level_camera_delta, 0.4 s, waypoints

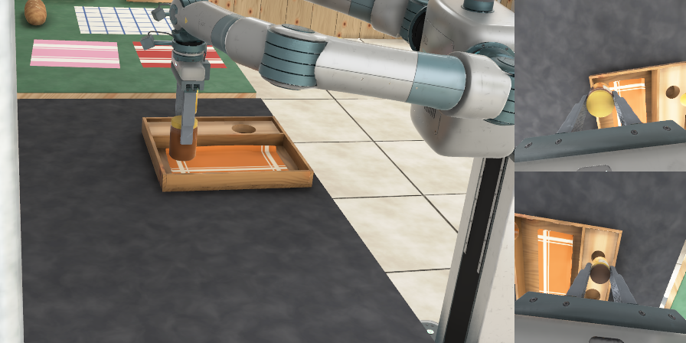R -100 711 1949, 0 100 0, -26 0 97, 43. L -92 709 1694, 0 100 0, -25 0 97, 57. Base. Camera 835, 4 42 91, 100 -9 0

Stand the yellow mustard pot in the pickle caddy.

R495522490500500501490 L501499501500500500490 B500500500
